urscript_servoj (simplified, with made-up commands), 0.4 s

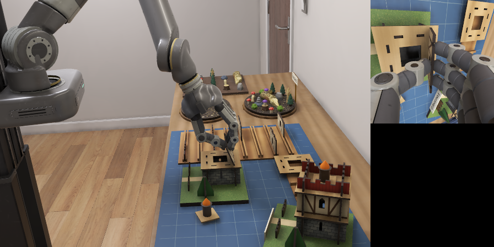R joints -34 46 -56 131 98 42 -108, 558 -123 138, 44 -6 -90, 89 -14 44, 0, tips 0 -12 175, 30 9 178, 0 9 178, -30 9 178. Torso joints 857. Base. Camera 357 -1173 624, 8 92 -37, 99 -12 -8
servoj([-0.5891, 0.8007, -0.9705, 2.2905, 1.7128, 0.7298, -1.8894])
rq_move(255)
set_thumb([0.000, -0.012, 0.175])
set_index([0.030, 0.009, 0.178])
set_middle([0.000, 0.009, 0.178])
set_ring([-0.030, 0.009, 0.178])
set_torso([0.857])
set_base([0.000, 0.000, 0.0000])

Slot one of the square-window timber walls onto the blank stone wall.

servoj([-0.5703, 0.8484, -0.9955, 2.1202, 1.2214, 0.7994, -1.4534])
set_thumb([0.000, 0.007, 0.165])
set_index([0.030, -0.001, 0.174])
set_middle([0.000, -0.004, 0.173])
set_ring([-0.030, -0.002, 0.174])
set_base([0.000, 0.000, 0.0001])
